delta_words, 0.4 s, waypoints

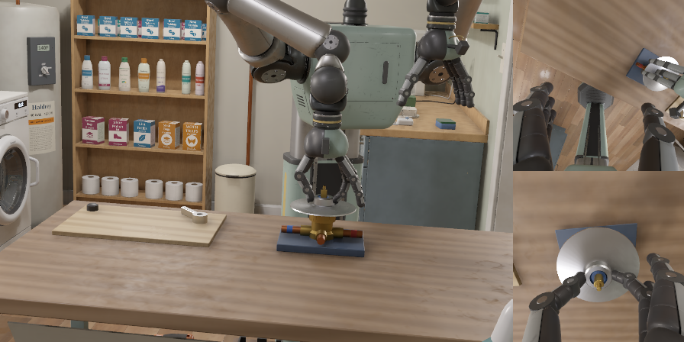R 157 404 1553, 1 100 1, 99 -1 -11, 34, tips 0 -27 144, 23 78 145, 0 25 146, -23 78 145. L 390 201 1631, 0 100 0, -96 0 -27, 126, tips 0 76 145, 23 -74 147, 0 -74 147, -23 -74 147. Base. Camera 1393, 1 22 97, 100 -4 0

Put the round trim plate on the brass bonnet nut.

R down 10 close 15t500524491i500500500m500462482r500501499 L right 0 B500500500
